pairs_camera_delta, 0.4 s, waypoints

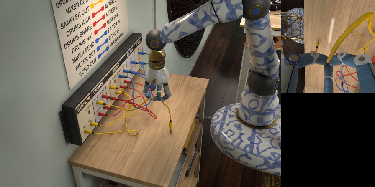R 67 23 1205, 5 83 56, -73 -35 58, 0, tips 0 -8 133, 6 5 132, -7 5 135. Base. Camera 896, -5 -83 -56

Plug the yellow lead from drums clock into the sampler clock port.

position x=-22 y=+59 z=-17 rotation rx=-1.0 ry=-9.1 rz=-6.1 grip=-1 thumb thumb_x=+0 thumb_y=+12 thumb_z=-8 index index_x=-13 index_y=-9 index_z=-11 middle middle_x=+14 middle_y=-9 middle_z=-13 | base forward=+0 left=+0 turn_left=+0.0
